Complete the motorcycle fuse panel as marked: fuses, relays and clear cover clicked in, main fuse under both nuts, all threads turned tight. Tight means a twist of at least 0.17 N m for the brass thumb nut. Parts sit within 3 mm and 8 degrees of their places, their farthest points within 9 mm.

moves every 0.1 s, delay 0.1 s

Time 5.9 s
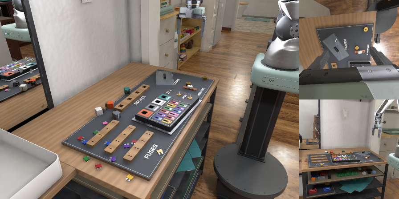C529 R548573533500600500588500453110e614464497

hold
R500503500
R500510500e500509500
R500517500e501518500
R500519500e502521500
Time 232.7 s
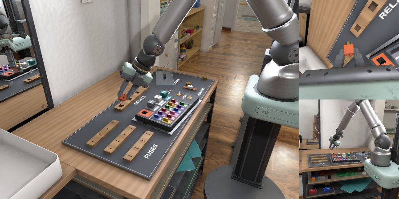C529 R473610440450586493585551515024e559489451

R515501496483508496500
R515501495483509496500
R515501495483509496500
R515500496483508495500
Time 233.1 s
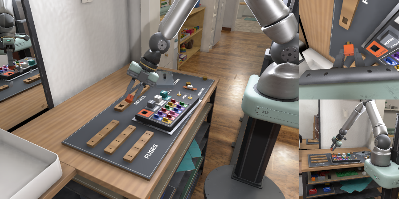C529 R480610437452585477588546490024e563491469

R515500496483508494500
R515500496484508494500
R516501496484508494500
R515500496484508494500
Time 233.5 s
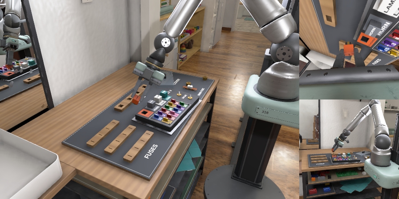C529 R487610436456581460589531466024e568497487

R513500496484508493500
R511502497484508492500
R508508498484508492500
R505512498485507492500
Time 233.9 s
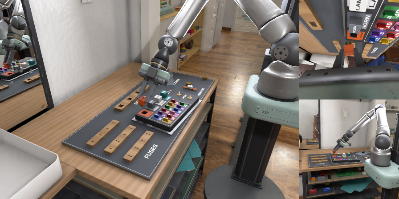C529 R492612434460574447586510450024e572507502

R502513499488505493500
R501512500492503496500
R501507500496502498500
hold
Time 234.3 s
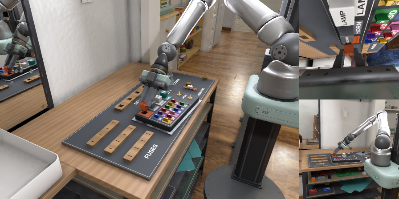C529 R492616434461571441584500445024e572517510

R500500500
hold
hold
R500502500
R500505500
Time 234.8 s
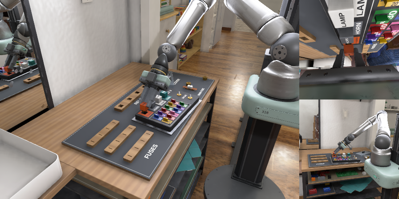C529 R492616434461571441584500445024e572517509

R500506500
R500506500
R500506500
R500509500
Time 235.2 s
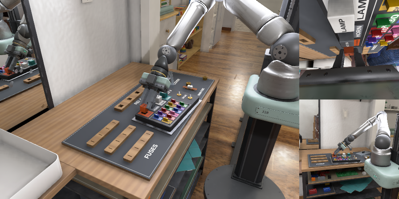C529 R492618434461570441584500445024e571519510

R500511500
R500512500
R500515500
R500516500
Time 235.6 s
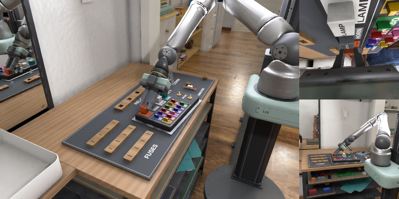C529 R492619434460569440584501445024e571521512

R499515500
R500512500
R500506500
R500500500
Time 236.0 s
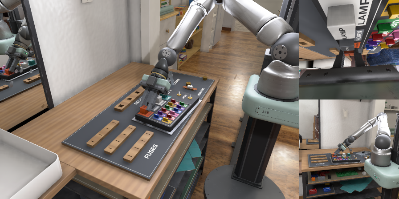C529 R492619434461570440584500445024e571521511

R500499500
hold
hold
R500499500500500500510
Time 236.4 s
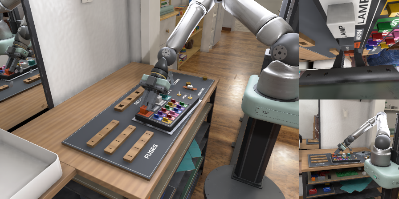C529 R492619434461571441584500445024e571520510

R500499500500500500509
hold
hold
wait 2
R500493500503499499500e499485489
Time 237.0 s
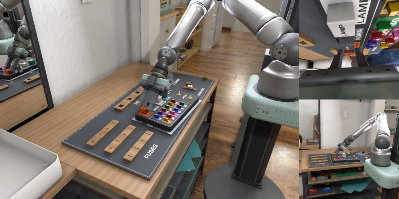C529 R492619434461571441584500445033e571520510

R500485501505497499500e501472481
R502479506507496499500e506467479
R504479515509496499495e511466480
R507484524510495499500e513471484
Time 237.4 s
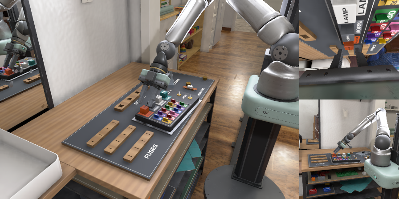C529 R493612436465576446586504449033e573506501

R509491534510495498500e515480491
R511496543510495498500
R513499548510494498500
R514500551510494497500
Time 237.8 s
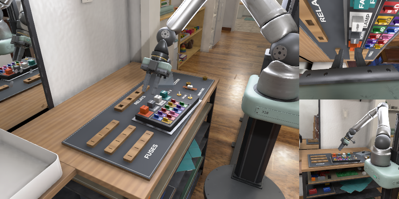C529 R497608452471585456590509457028e580499499

R514501551509494497500
R514501550509494498500
R514500551510494498500
R514500550509494497500
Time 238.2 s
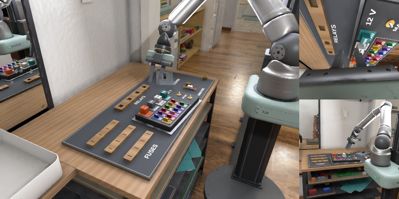C529 R504608475478591466594511467028e587496500

R513501550509495496500
R513501551509494496500
R514500550509494497500
R514501550509494497500
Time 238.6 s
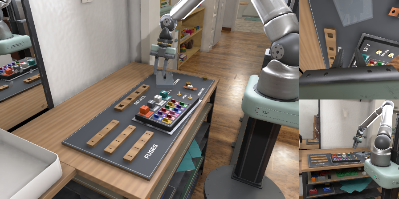C529 R510609498485596477597509478028e590496502

R513502548509494496500
R512507544509494495500
R510511538508494496500
R507516527508493496500e492509506
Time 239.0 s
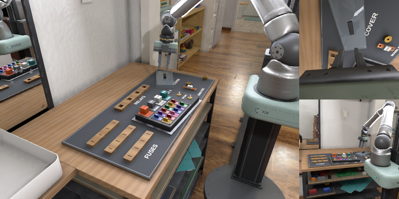C529 R516611520494599490599505489028e589499504

R505520517508494496500e488509503
R502518508507495496500e487507499
R500512502505497497500e489504498
R500506500e494501498
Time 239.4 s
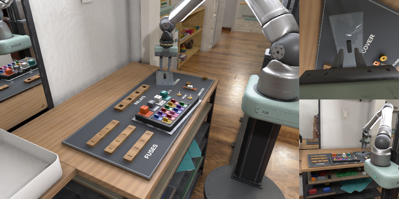C529 R518619525500600499600500497028e585502505

hold
R500500499500499500500
R500500499
hold
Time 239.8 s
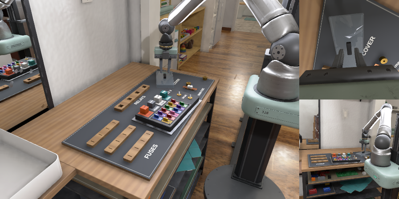C529 R518619525500600500600500498028e584502505

R500501500
R500504500
R500508501
R500511501
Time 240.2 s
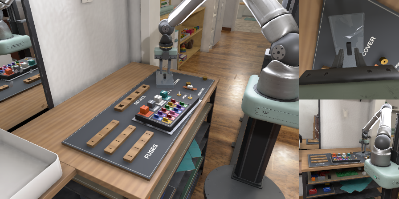C529 R518621525500600500600500498028e583503505

R500511500
R500509500
R500506500
hold
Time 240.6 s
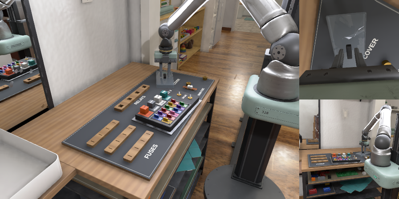C529 R518625525500600500600500498028e582505506

hold
hold
R500500500500500500472
hold
hold
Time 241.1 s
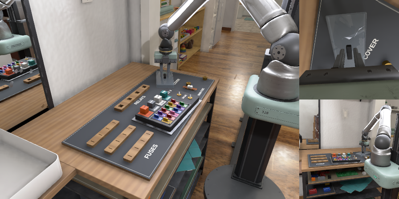C529 R518625525500600500600500498013e582505506

hold
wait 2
R500493500500502500500
R500486499500504500500
R501478494500505500500
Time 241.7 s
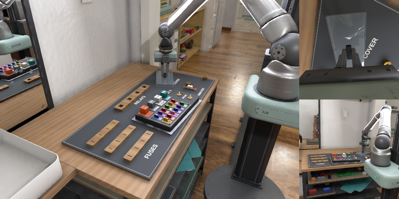C529 R518622525500600500600500495012e583503505

R500472487500506500500
R500469476500506500500
R500470467500506500500
R501476459500507500500
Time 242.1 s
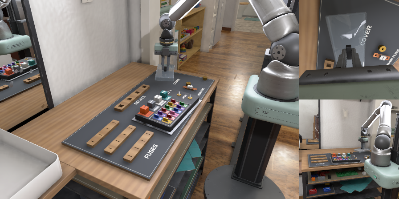C529 R518609515500600500599500486012e586493496

R501483453500507500500e502480475
R500489451500506500500
R500494451499506500500
R500497451499506500500
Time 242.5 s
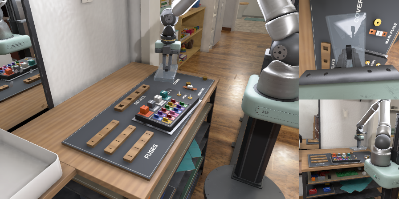C529 R518604493499600500597501476012e585485484

R501499451500506499500
R501499451500507500500
R501499451499507500500
R501500451499506500500
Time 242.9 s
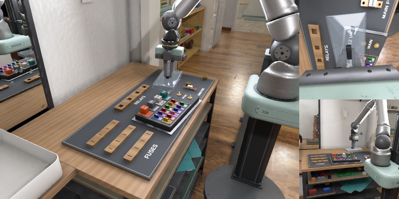C529 R518604471500600500594500466012e582481473

R500500451500506500500
R501500451500506500500e493497481
R501500452500506500500
R501504458499507500500
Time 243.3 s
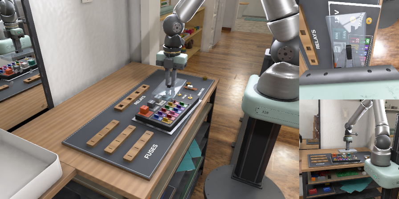C529 R519604450500600500590500457012e579479464

R500508463499507500500
R500514474500506500500
R500518483500506500500
R500517492499505500500
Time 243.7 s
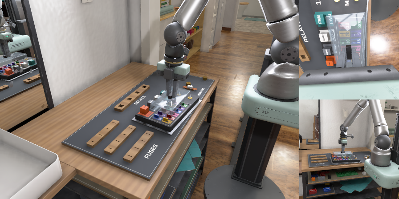C529 R518610437500600500585500448012e572481458

R500512498500503500500
R500506500
hold
hold
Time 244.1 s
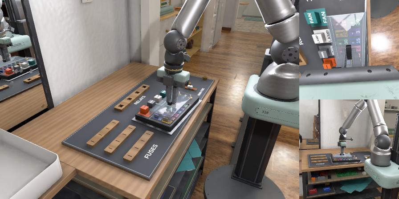C529 R518613437500600500584500445012e570483458

hold
R500503500
R501507500
R501508500
R500506500
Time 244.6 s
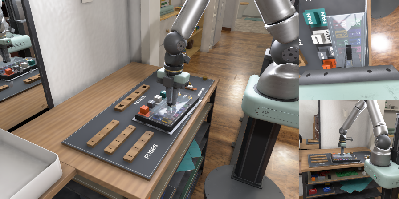C529 R519615437500600500584500446012e568484458

R500506500
R500506500
R500507500
R500508500
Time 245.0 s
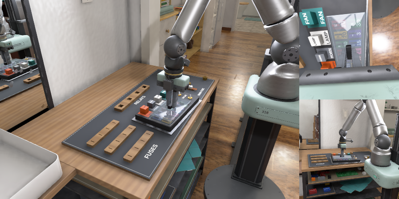C529 R519618437500600500584500446012e566485458

R500511500
R500514500
hold
R500513500
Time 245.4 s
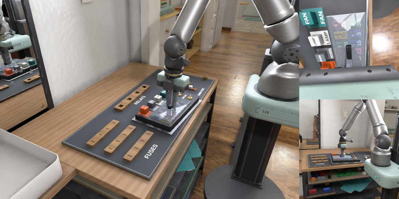C529 R519618437500600500584500445012e566485458

R500506500
R500500500
R500498500
hold
hold
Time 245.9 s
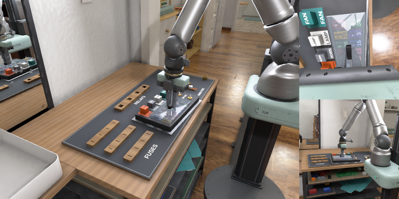C529 R519618437500600500584500445012e567485457

R500498500499500500510
R500498500499500500509
R500499500500500500500
hold
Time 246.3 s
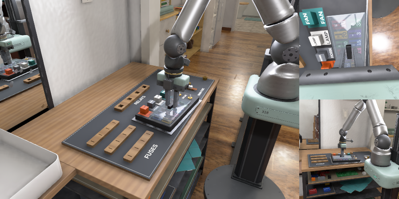C529 R519617437500600499584500445021e567484458

hold
hold
hold
Re500500496
Re500499492
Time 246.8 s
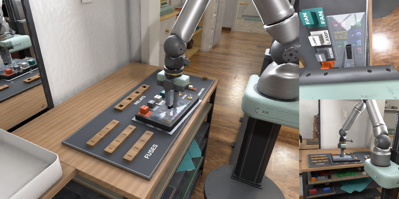C529 R519617437500600500584500445021e567484457

R500497500500498500500
R500491500500494500500e507495497
R501485502500490500500
R502480505500486500500
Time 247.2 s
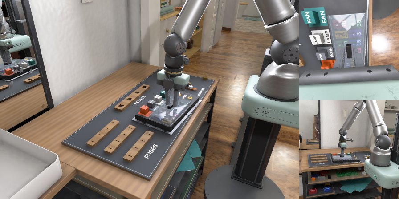C529 R519613437500600500588500453021e570482456

R505481510500483500500
R508487516500482500500
R510494522500482500500
R512498527500482500500
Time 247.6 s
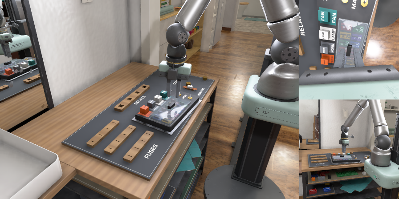C529 R521608442500600499597500475021e578479460

R514500529500482500500
R514500531500482500500
R514501530500483500500
R513501530500483500500
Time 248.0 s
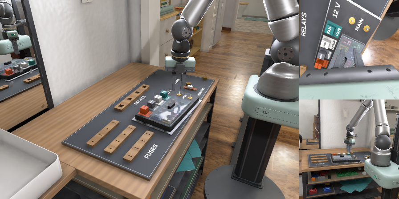C529 R527607455500600499600500502021e584478466

R514500530501482500500
R514500531501482500500
R514500530500482500500e515501518
R514500530500483500500e516502518
